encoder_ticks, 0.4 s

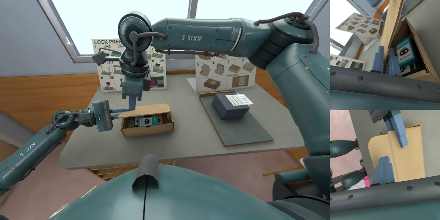R joints 105 14 -88 99 -74 79 -4, 384 66 183, 1 25 -97, 100 1 1, 0. L joints 20 50 -29 112 -59 45 -124, 431 95 109, 21 -97 -13, -54 0 -84, 7. Torso joints 345. Base. Head -7 46. Camera 109 -10 435, 69 -8 -72, -12 -99 0
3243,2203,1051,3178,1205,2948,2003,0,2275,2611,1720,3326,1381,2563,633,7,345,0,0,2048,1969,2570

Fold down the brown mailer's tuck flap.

3223,2208,1032,3225,1173,2916,2037,0,2270,2609,1723,3324,1385,2563,629,0,345,0,0,2048,1969,2570
